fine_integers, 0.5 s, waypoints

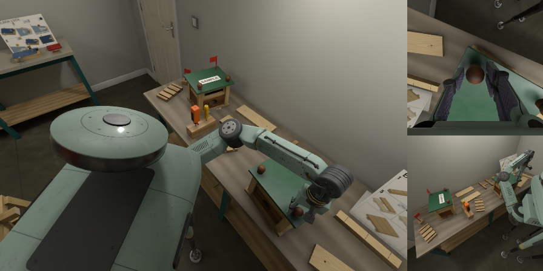R 210 -549 247, 1 0 -100, 31 95 0, 43. Base. Camera -102 -267 957, 63 16 -76, 24 -97 0
20952,-54904,24676,4917,30969,-52,4283,0,0,0

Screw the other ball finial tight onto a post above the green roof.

20977,-54929,24692,6918,30581,-113,0,-51,-26,-1
